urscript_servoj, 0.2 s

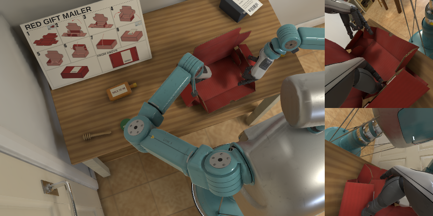R joints 53 46 -66 120 78 -63 -83, 387 -89 867, 46 22 -86, -67 72 -18, 66, tips 18 -6 125, 15 106 124, 6 44 74. L joints 59 33 -71 103 61 -73 -28, 439 102 820, 12 31 -94, -3 95 31, 0, tips 14 -37 125, 17 -49 123, 7 -45 62. Torso joints 299. Base. Camera 41 438 2139, 26 -13 -96, -42 -91 1
servoj([0.9324, 0.8012, -1.1434, 2.0909, 1.3672, -1.1056, -1.4523]) # right
rq_move(79) # right
set_thumb([0.018, -0.006, 0.125]) # right
set_index([0.015, 0.106, 0.124]) # right
set_middle([0.006, 0.044, 0.074]) # right
servoj([1.0366, 0.5701, -1.2432, 1.7908, 1.0697, -1.2763, -0.4963]) # left
rq_move(255) # left
set_thumb([0.014, -0.037, 0.125]) # left
set_index([0.017, -0.049, 0.123]) # left
set_middle([0.007, -0.045, 0.062]) # left
set_torso([0.299])
set_base([0.000, 0.000, 0.0000])

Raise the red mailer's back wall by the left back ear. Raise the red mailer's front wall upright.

servoj([0.8643, 0.9083, -1.1656, 2.3066, 1.1351, -1.0772, -1.2774]) # right
rq_move(68) # right
set_thumb([0.015, -0.011, 0.123]) # right
servoj([1.0207, 0.5669, -1.2576, 1.7690, 1.0661, -1.2653, -0.5102]) # left
rq_move(254) # left
set_thumb([0.019, -0.072, 0.109]) # left
set_index([0.022, -0.027, 0.111]) # left
set_base([0.000, 0.000, 0.0001])
